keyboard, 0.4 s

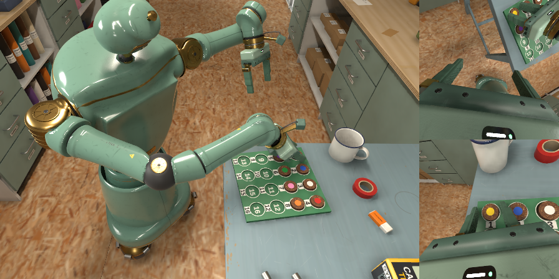R 281 681 589, 69 69 22, 30 0 -96, 48. L 167 557 786, 20 92 -33, -60 -15 -79, 110. Camera 709, 0 73 69, 100 0 0

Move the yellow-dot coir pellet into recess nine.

R> f1 x15
